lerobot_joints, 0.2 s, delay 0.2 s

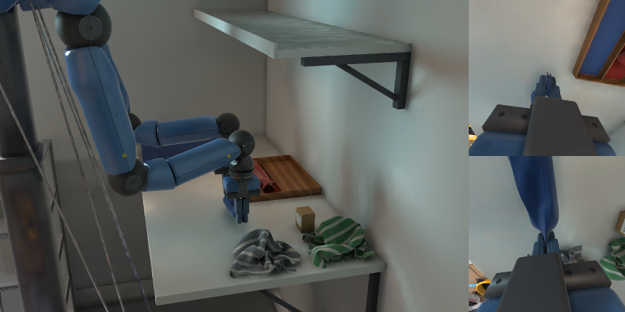R joints -12 4 97 0 -101 -74, 453 -138 54, 0 0 -100, 100 -8 0, 8. L joints -24 11 89 0 -99 109, 469 43 54, 0 0 -100, 100 -8 0, 7. Torso joints 746. Base. Camera 65 -1323 709, 28 89 -35, 95 -30 -1
{"right_j1.pos": -11.8, "right_j2.pos": 4.0, "right_j3.pos": 97.5, "right_j4.pos": 0.0, "right_j5.pos": -101.4, "right_j6.pos": -73.5, "right_grip.pos": 9, "left_j1.pos": -23.8, "left_j2.pos": 11.0, "left_j3.pos": 88.6, "left_j4.pos": 0.1, "left_j5.pos": -99.5, "left_j6.pos": 109.4, "left_grip.pos": 8, "t1.pos": 746.4, "forward.pos": 0.0, "left.pos": 0.0, "turn_left.pos": 0.0}

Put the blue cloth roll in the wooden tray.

{"right_j1.pos": -12.0, "right_j2.pos": 4.2, "right_j3.pos": 98.1, "right_j4.pos": 0.0, "right_j5.pos": -102.4, "right_j6.pos": -73.4, "right_grip.pos": 5, "left_j1.pos": -23.6, "left_j2.pos": 11.0, "left_j3.pos": 89.7, "left_j4.pos": 0.1, "left_j5.pos": -100.6, "left_j6.pos": 109.2, "left_grip.pos": 4, "t1.pos": 746.5, "forward.pos": 0.1, "left.pos": 0.1, "turn_left.pos": 0.0}
